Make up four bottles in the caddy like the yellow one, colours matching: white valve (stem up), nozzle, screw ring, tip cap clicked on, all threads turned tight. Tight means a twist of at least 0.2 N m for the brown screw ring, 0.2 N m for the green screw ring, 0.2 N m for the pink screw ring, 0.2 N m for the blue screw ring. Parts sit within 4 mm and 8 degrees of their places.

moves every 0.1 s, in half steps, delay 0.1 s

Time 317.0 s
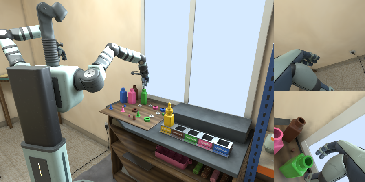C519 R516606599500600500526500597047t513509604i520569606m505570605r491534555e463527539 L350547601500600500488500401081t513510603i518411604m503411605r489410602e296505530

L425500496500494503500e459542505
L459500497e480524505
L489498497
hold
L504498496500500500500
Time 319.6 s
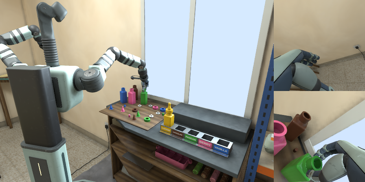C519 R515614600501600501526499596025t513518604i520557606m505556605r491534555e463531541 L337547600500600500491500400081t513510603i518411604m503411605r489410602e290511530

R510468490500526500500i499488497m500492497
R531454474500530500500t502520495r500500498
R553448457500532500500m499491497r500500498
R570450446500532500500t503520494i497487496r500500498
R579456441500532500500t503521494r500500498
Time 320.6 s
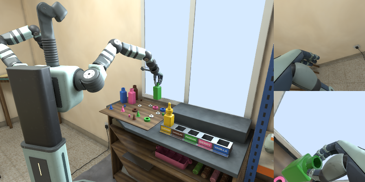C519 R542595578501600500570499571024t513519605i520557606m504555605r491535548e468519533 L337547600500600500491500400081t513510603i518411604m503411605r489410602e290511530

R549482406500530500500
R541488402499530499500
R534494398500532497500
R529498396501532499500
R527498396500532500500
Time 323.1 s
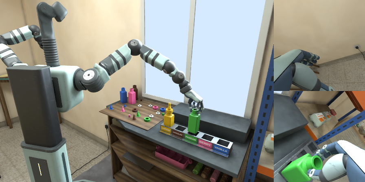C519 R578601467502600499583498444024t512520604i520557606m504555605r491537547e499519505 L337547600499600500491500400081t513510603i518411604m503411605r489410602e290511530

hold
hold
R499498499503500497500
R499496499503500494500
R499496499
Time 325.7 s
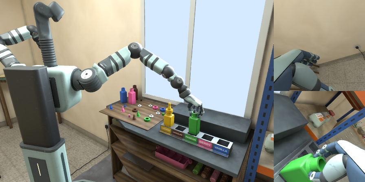C519 R579606466507600499582493443027t507516604i520554604m504557605r491536547e502525505 L335548600500600500491500400081t513510603i518411604m503411605r489410602e291510531

R505534512495502510500i500497500r500499503
R509518516487506512500
R507500513490504510500
R503484506496502504500
R499482499
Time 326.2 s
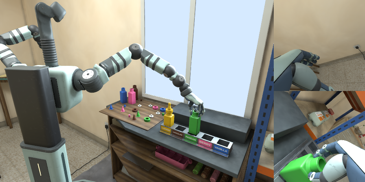C519 R580605468502600493581494441027t508517604i520555605m505558605r491535551e500525509 L337547600499600500491500400081t513510603i518411604m503411605r489410602e290511531

R496484496500500500500i499494499m500495499r500500501
R494492497t501510498i499493498
Rt500511498i499492498m500495498r500500499
Rt500512498m500494498
R500502500t500514498i498492498r500501498
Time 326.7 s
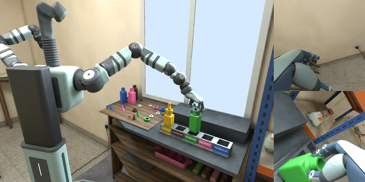C519 R580603468502600492581494441026t510518604i521555605m505557606r491535551e499524509 L337547600500600500491500400081t513510603i518411604m503411605r489410602e290511530

Rt501515497i498492498r500501498
Rt502516496i498491497m500493497
R497498497
R497498497496496501500
R497500497494492503500r500500498
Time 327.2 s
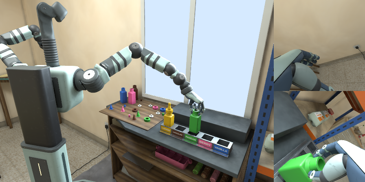C519 R580604468502600492581494442025t508518604i520555605m505556605r491536548e500524509 L337547600499600500491500400081t513510603i518411604m503411605r489410602e290511530

R497504497497492503500
R497508497
R497512497500500500500
R499518499
R497528500
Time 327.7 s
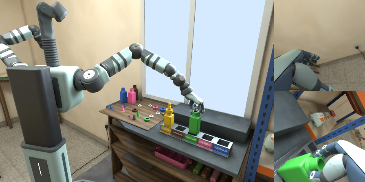C519 R580605467501599489583494445025t508517604i520554605m505556605r491536547e500526509 L337547600500600500491500400081t513510603i518411604m503411605r489410602e290511530

R499538501t503520496m500493498
R501550501t507522495m500492497
R501560501t507516497i500494499m500494498r500500501
R501566501t506510499i500497500m501497499r500500502
R513510499500500503500r500499503
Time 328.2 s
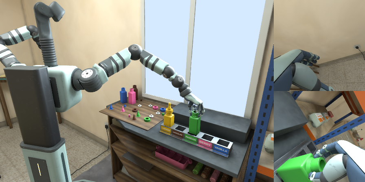C519 R580606467504599488583490445026t507516604i520554604m505556605r491536547e501528509 L334548600500600500491500400081t513510603i518411604m503411605r489410602e290511531

R514512498500500503500r500499503
hold
Rr500500502
L496498496
R500514497
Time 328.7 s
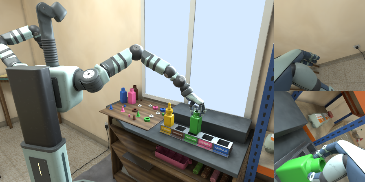C519 R581606467504599488583490445027t508515604i520554605m506556605r491535551e501527509 L336547600500600500491500400081t513510603i518411604m503411605r489410602e290511530

R502512496
R500510497
R500508497
R500506497
R500504497
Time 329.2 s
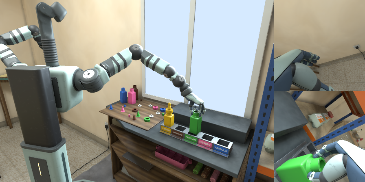C519 R581606467503599488583490445027t509516604i520555605m506556605r491535551e500527510 L336547600500600500491500400081t513510603i518411604m503411605r489410602e290511530

R497502497
hold
R499500499t502510499m499496499
R499496499497498500500
R496492498496494501500
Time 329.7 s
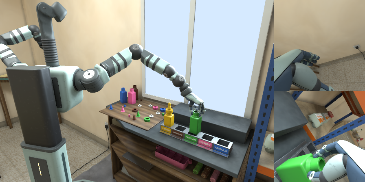C519 R581605467503599487583491445027t509516604i520555605m505557605r491535551e500526510 L337547600500600500491500400081t513510603i518411604m503411605r489410602e290511530

R494488500491492503500
R493488501490492504500t501510498i499494498m500495498
R490492501488492505500t501511498m500494498
R493496501491494503500t501512498r500500499
Rt501514498i499494499m500493498
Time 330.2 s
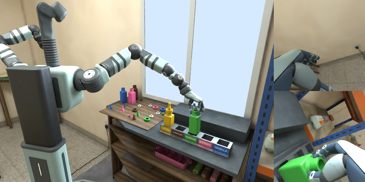C519 R579603467501598479587489452026t509517604i520554605m505557605r491535551e498526513 L337547600500600500491500400081t513510603i518411604m503411605r489410602e290511530

hold
Rt501516497i499493498m500492497r500500499
hold
R497498497507500502500t502518495i499491497m500491496r500500499
R497498497514500503500
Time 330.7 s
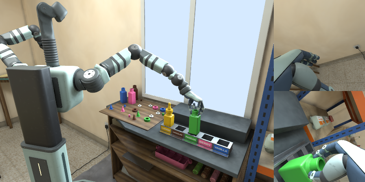C519 R579604467500598480587490452025t507518604i520554605m505557605r491535550e498526512 L337547600500600500491500400081t513510603i518411604m503411605r489410602e290511530

R499500496513500502500t503520495m500490496r500501498
hold
R499502499t504521495i498490497m499488496
R497506500t505522494m499488495
R497512500
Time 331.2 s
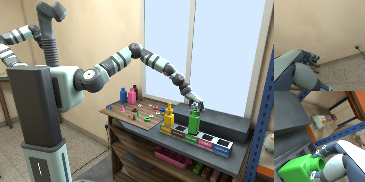C519 R579604467500599486587493452024t507518604i520553605m505557605r491536548e499525510 L337547600500600500491500400081t513510603i518411604m503411605r489410602e290511530

R499516499
R499522499
R497536497
R494546497
R493556495t507522494m499488496r500500499
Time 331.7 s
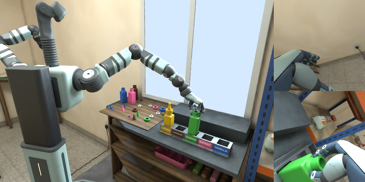C519 R580606468502599485587491452025t507519604i520555606m506559605r491536548e500526510 L336547600500600500491500400081t513510603i518411604m503411605r489410602e290511530

R493562493t507517497i498491498m499490497
R493568493t507510499i499493498m500492498r500500501
R510508496501500501500t507507500i499494498m500492498r500499502
hold
Rt504508499m500493499r500499503
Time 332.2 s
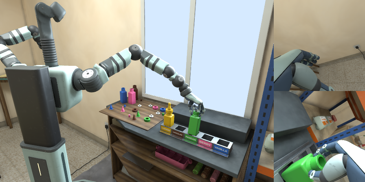C519 R582606469501599485588492452028t510516604i521556605m505558605r491535549e501527510 L337547600499600500491500400081t513510603i518411604m503411605r489410602e290511530

L494498497
hold
R497506494499500499500
hold
R500504497
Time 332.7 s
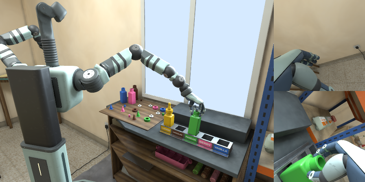C519 R581606468502599485588491453028t510516604i520556605m505558606r491535551e500527510 L336547600500600500491500400081t513510603i518411604m503411605r489410602e290511530

R500502497
R499500496
R496496496503500497500
R495492494504502496500
R492488494507502493500i499495499m500495498
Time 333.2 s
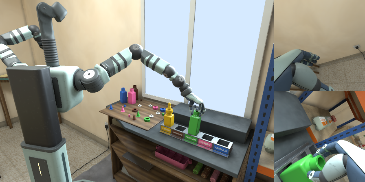C519 R581606468502599486587491452027t511517604i520556605m505558606r491535551e500525510 L337547600500600500491500400081t513510603i518411604m503411605r489410602e290511530

R488488492510504490500t502511498
R488490492512504492500t501512498i499494499m500494497r500500499
R490494493510504493500t501513498
R493498495507502496500t501514497i499493498m499493497r500501498
R497498497
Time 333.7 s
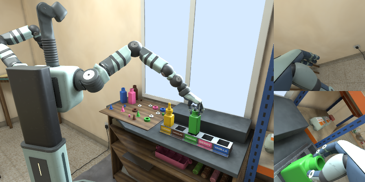C519 R579604467508600495585490449026t511518604i520555605m505557605r491535550e498521508 L337547600500600500491500400081t513510603i518411604m503411605r489410602e290511530

Rt501516497i499492498m500492497r500501498
hold
hold
R499498499500494503500t502517496m500491497r500500499
R499498499500488503500
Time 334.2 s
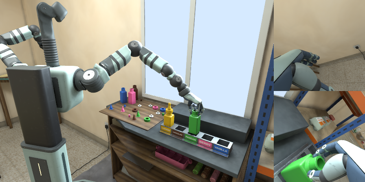C519 R579604467508600495586491450025t510518605i521555605m506557605r491536548e499521507 L337547600499600500491500400081t513510603i518411604m503411605r489410602e290511530

R499500499500492503500
hold
R499502499
R499506499
R499512499
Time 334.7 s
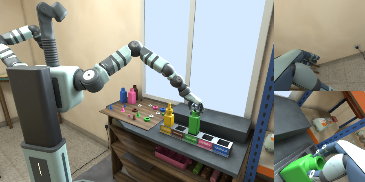C519 R579605467506600495588492453025t510518605i521555605m506557605r491536547e499521506 L337547600500600500491500400081t513510603i518411604m503411605r489410602e290511530

R499514499
hold
R499502499
hold
hold
R497510497500506497500
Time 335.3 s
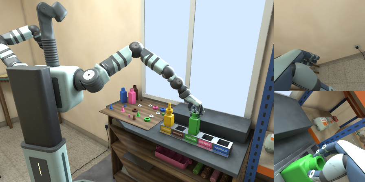C519 R579607467506600495588492453025t510518605i521555605m506557605r491536547e500523506 L337547600500600500491500400081t513510603i518411604m503411605r489410602e290511530

R497522497500510497500
R499528499499508499500
R500526500
R499520499
R497514497
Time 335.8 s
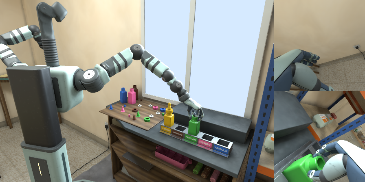C519 R579613467507600494585491449025t510518605i521555605m506557605r491536547e502527507 L337547600500600500491500400081t513510603i518411604m503411605r489410602e290511530

R497508497
hold
R499502499t504519495i498491497m499490496r500501499
Rt504521495i498490497m499489496
Rt503516496i498492498m499491497
Rt501506499i499498499m500497499r500499500
R499502499500502500500t500499500i500501500m501500500r500499501
R499502499500504500500m501501500
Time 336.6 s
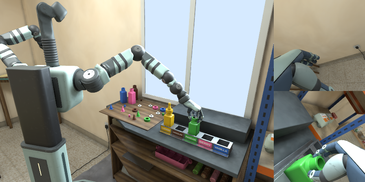C519 R579614467507600494585491449026t510518604i521555605m505557605r491536547e502528507 L336547600500600500491500400081t513510603i518411604m503411605r489410602e290511530

Rt500499500i500501500m500501500
R499500499500504500500i500501500m500502500
R500498500t500497500i500503500m500504500
R505494509501492501500t502494500i500509500m500506500r500499502
R511488520501482501500t503491500i499512500m500508500r500499504
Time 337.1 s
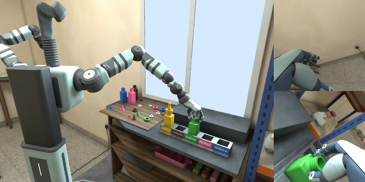C519 R579614467507600494584491447033t509515604i521558606m506561606r491536548e502527507 L337547600500600500491500400081t513510603i518411604m503411605r489410602e290511530

R520480542499478501500t502494500i499510500m499507500r500499505
R523472566499476501500t501498500r500499505
R512472587500476503500r500499504
R493474599501476501500t501501500
R469480599500476500500e456484549
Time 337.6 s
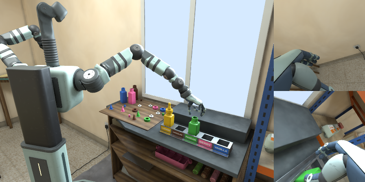C519 R584609484506600495594493465048t512508605i520570606m505569606r491534555e498525512 L337547600499600500491500400081t513510603i518411604m503411605r489410602e290511530

R448486594499476501500e447484555
R436492590500478503500
R430496586501478501500
R427498584501476501500
R426500582500476503500
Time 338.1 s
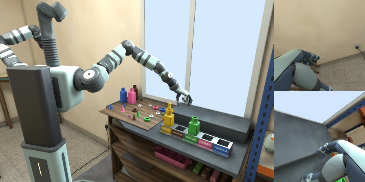C519 R569607510506600496599494487048t513509605i520570606m505569606r491534555e482519524 L337547600499600500491500400081t513510603i518411604m503411605r489410602e290511530

R429500582500478503500
R429500582500478503500
R427498584501476501500
R427498584501476501500e434498529
R429498582500476503500
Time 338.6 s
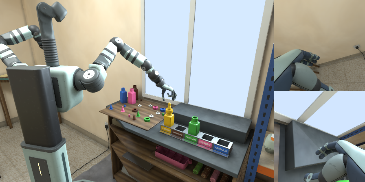C519 R551607530505600497600495507048t513509605i520570606m505569606r491534555e468516531 L337547600500600500491500400081t513510603i518411604m503411605r489410602e290511530

R429500582500478503500
R430500584501478501500
R430500584501476501500
R429500582501476501500e452498504
R429500582500476503500e469486493
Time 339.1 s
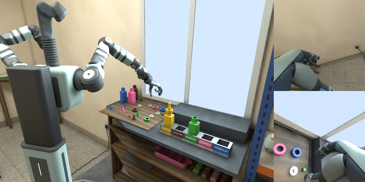C519 R530608556504600498595497530048t513509605i520570606m505569606r491534555e449516536 L336547600500600500491500400081t513510603i518411604m503411605r489410602e290511530

R429500582500476503500e486478485
R432498582501478501500e499478484
R432500582501478501500e499488490
R430500584501476501500e500496497
R429500582500476500500e494504505
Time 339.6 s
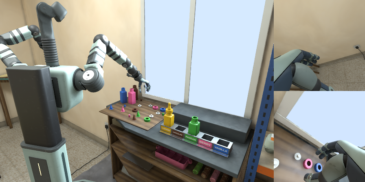C519 R512608577502600499588498548048t513509605i520570606m505569606r491534555e447512533 L336547600500600500491500400081t513510603i518411604m503411605r489410602e290511530

R430498581500476500500e498508507
R438500571501476501500
R448500562501478501500
R461500547501476501500
R472500531501478501500
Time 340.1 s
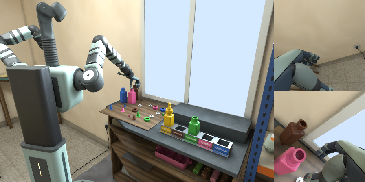C519 R495608598502600499575499566048t513509605i520570606m505569606r491534555e445514534 L336547600500600500491500400081t513510603i518411604m503411605r489410602e290511530

R487498515501486501500
hold
hold
hold
hold
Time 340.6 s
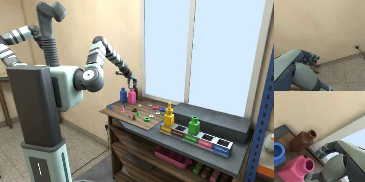C519 R491608602501600500568499574048t513509605i520570606m505569606r491534555e445515535 L336547600500600500491500400081t513510603i518411604m503411605r489410602e290511530

hold
R503500497
hold
R503500497
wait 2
R497514497t500502500i500499500m500498500
R493528498t500505500i500495500m500495500
R494530500t500505500m500495500
R499520499t500505500i500495500m500494500
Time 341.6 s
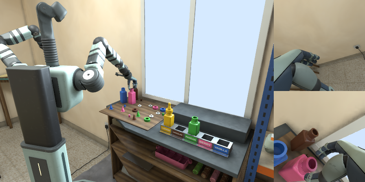C519 R490612602501600500568499574042t513512605i520567606m505566606r491534555e445517537 L336547600500600500491500400081t513510603i518411604m503411605r489410602e290511530

R500510497t500504500i500495500m500494500
Rt500504500i500494500m500494500
Rt500504500i500494500m500494500
Rt500504500i500494500m500494500
Rt500504500i500494500m500494500
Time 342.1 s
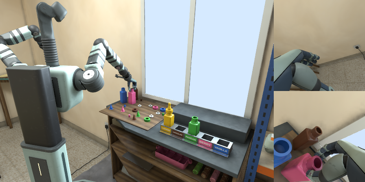C519 R490614602501600500568499574028t513517605i520559606m505558606r491534555e445518537 L336547600500600500491500400081t513510603i518411604m503411605r489410602e290511530

Rt500501499i500498499m500498499
Rt500510498i499496499m500496498
Rt501519495i499493497m500493496r500500498
R502498496500502500500t502524494i499490497m500490496
R502482496500508500500t502522494r500500497e506492495
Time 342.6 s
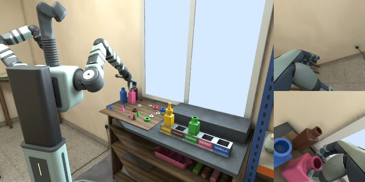C519 R490614602501600500568499574025t513519604i520557605m505555605r491534554e445518537 L336547600500600500491500400081t513510603i518411604m503411605r489410602e290511530

R506466492501516501500i498489497e510478485
R525452471501520501500m499490496r500500498e512468478
R544450448500520500500r500500498
R559456432500520500500
R568470421499520501500r500501498
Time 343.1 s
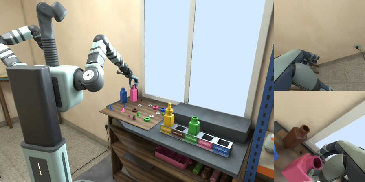C519 R495605597501600500577499564024t513519604i520557605m505555605r491534551e447511532 L336547600500600500491500400081t513510603i518411604m503411605r489410602e290511530

R573478416499520501500
R574482418500520500500r500501498
R573484416500520500500e525484477
R573486416500520500500e523486478
R573484416500520500500r500501499
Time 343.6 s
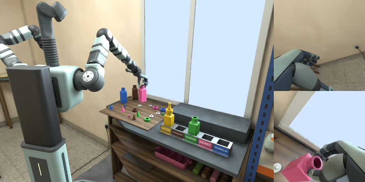C519 R516599573501600500589500547024t513519604i519557605m504555605r491535548e456502522 L336547600500600500491500400081t513510603i518411604m503411605r489410602e290511530

R573484416500520500500
R571484415499520499500
R571484418499520499500
R571484418500520500500
R571484418500520500500
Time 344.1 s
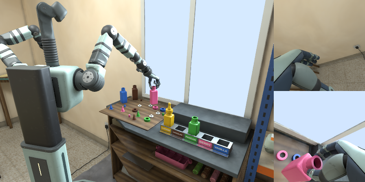C519 R535595551501600499596499529024t513519604i519557605m504555605r491536547e466499514 L336547600500600500491500400081t513510603i518411604m503411605r489410602e290511530

R573484416500518500500
R573484416500518500500
R571484418500520500500
R570484416499520499500
R570484416500520497500
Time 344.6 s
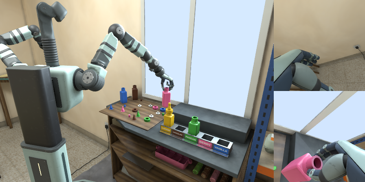C519 R555591529501600499599499511024t513519604i519557605m504555605r491536547e477499505 L337547600500600500491500400081t513510603i518411604m503411605r489410602e290511530

R570484416501520499500
R571484418500520500500
R571484418500520500500
R570484416500520500500
R568484418499520499500
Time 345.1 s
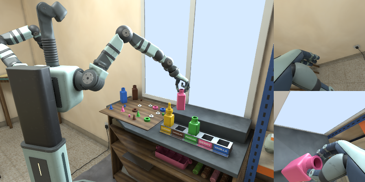C519 R574587507501600499600499492024t513519604i519557605m504555605r491536547e489503496 L337547600500600500491500400081t513510603i518411604m503411605r489410602e290511530

R568484418499520499500
R568484418500520500500
R567484416500518500500t501521493i499489497
R564484413499518499500
R554484409500520497500
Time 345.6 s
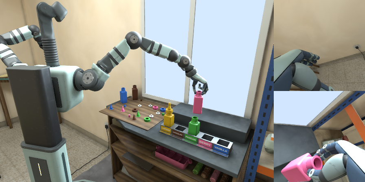C519 R593583484500600498597499475024t513519604i520557605m504555605r491536547e501513487 L337547600500600500491500400081t513510603i518411604m503411605r489410602e290511530

R539486404500520497500
R507492401500520500500
R478504403500520500500
R466536422500520497500
R468566445499520499500e506510497
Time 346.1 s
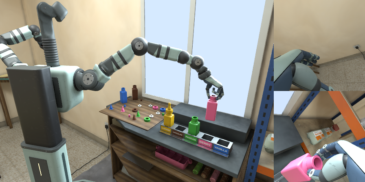C519 R598581461500600498591499458024t513519604i520557605m504555605r491536547e504516478 L337547600499600500491500400081t513510603i518411604m503411605r489410602e290511530

R480576470500520500500e517526509
R492570488500520500500
R497552497500520500500
R499536499500518500500
R496516498500510500500
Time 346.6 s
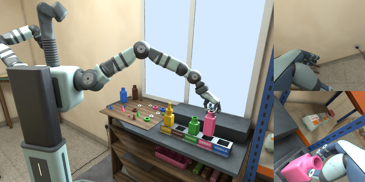C519 R594600453501600498581498441024t513519604i520557605m504555605r491536547e508523479 L337547600499600500491500400081t513510603i518411604m503411605r489410602e290511530

R496502498
hold
hold
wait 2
R497496500
R496496501
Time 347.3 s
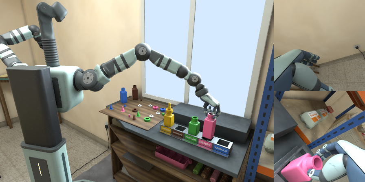C519 R594601453501600498579498439024t513519604i520557605m504555605r491536547e508523480 L337547600499600500491500400081t513510603i518411604m503411605r489410602e290511530

hold
hold
hold
R494502500500498497500
R492508500502496496500
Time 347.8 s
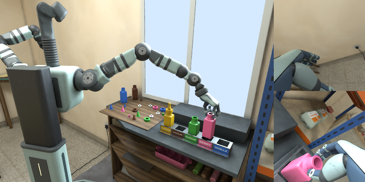C519 R594602454501600498579498439024t513519604i520557605m504555605r491536547e508523480 L337547600499600500491500400081t513510603i518411604m503411605r489410602e290511530

R494512500
R496516498
R499524499499500499500
R499530499
R499530499
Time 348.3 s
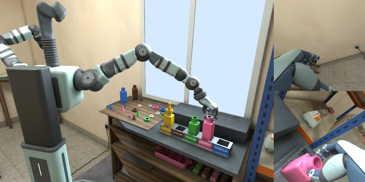C519 R593608454503600498580496440024t513519604i520557605m504555605r491536547e509525480 L337547600500600500491500400081t513510603i518411604m503411605r489410602e290511530

R499526499
R496520498
R497514500
hold
hold
